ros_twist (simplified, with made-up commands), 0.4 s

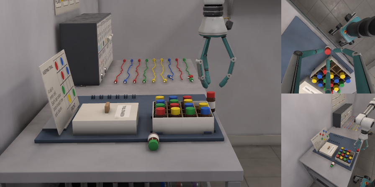R 330 -132 104, 0 0 -100, -32 95 0, 43, tips 0 -28 200, 24 14 200, -24 14 200. Base. Camera 422 1151 403, 10 -96 -25, -100 -9 -2

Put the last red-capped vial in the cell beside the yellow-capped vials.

twist: {linear: {x: 0.005, y: 0.000, z: -0.023}, angular: {x: 0.00, y: 0.00, z: 0.00}}
gripper: {position: 0.037}
thumb: {thumb_x: 0.000, thumb_y: 0.010, thumb_z: 0.000}
index: {index_x: -0.008, index_y: -0.005, index_z: 0.000}
middle: {middle_x: 0.011, middle_y: -0.006, middle_z: 0.000}
cmd_vel: {linear: {x: 0.000, y: 0.000}, angular: {z: 0.000}}
